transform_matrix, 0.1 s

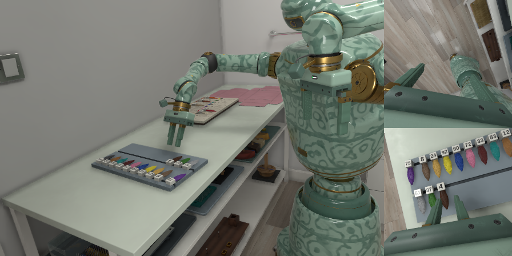R 621 -129 78, 37 29 -88, 61 -79 0, 29. L 337 333 250, -4 0 -100, 1 -100 0, 110. Base. Camera 769 889 490, -20 -92 -33, -96 25 -10
right matrix: 0.700 0.610 0.372 0.621 0.539 -0.793 0.285 -0.129 0.469 0.001 -0.883 0.078; gripper: 0.029
left matrix: 0.999 0.010 -0.036 0.337 0.010 -1.000 0.003 0.333 -0.036 -0.003 -0.999 0.250; gripper: 0.110
base: 0.000 0.000 0.000

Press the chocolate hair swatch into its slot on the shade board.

right matrix: 0.672 0.646 0.363 0.626 0.566 -0.764 0.310 -0.109 0.477 -0.003 -0.879 0.078
left matrix: 0.999 0.010 -0.036 0.336 0.010 -1.000 0.002 0.333 -0.036 -0.002 -0.999 0.251
